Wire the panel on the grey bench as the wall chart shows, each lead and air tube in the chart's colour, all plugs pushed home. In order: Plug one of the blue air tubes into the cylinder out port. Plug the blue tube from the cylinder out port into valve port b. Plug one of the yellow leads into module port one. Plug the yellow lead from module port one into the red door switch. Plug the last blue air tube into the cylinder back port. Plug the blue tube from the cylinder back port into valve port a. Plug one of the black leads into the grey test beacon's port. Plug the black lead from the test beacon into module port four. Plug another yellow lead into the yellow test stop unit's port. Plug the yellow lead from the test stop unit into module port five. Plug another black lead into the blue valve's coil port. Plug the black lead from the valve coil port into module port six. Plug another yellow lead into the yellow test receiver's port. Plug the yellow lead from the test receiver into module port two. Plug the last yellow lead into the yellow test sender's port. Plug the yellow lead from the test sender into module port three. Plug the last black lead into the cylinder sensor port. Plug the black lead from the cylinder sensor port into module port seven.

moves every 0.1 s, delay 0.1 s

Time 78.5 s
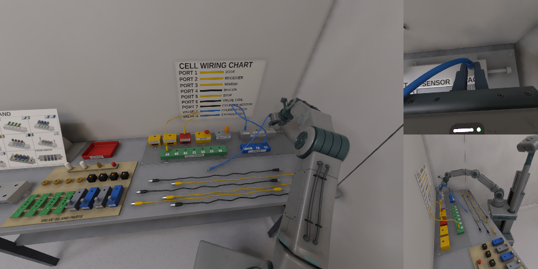C538 R614620439495581558600500509011e584564324 E514537

hold
R500500500
hold
hold
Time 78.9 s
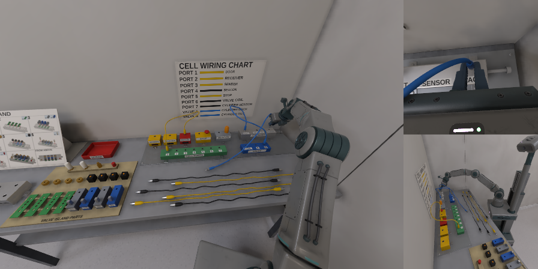C538 R614620439494581558600500509011e584564324 E514537

hold
hold
hold
hold
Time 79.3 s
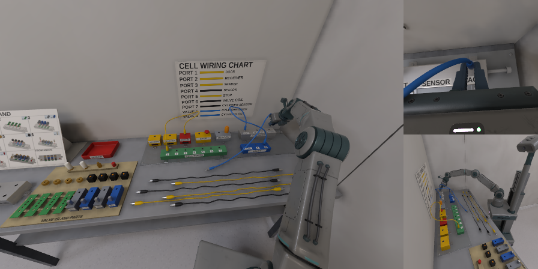C538 R614620439494581558600500509011e584564324 E514537

hold
hold
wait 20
R500501500501500500500
R500503500502500500500
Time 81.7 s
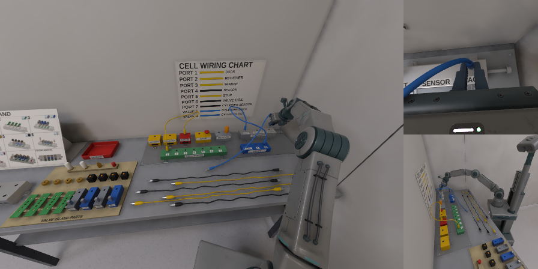C538 R614620439495581558600500509011e584564324 E514537

R500505499503500500500
R500506499
R501506499
R501506500
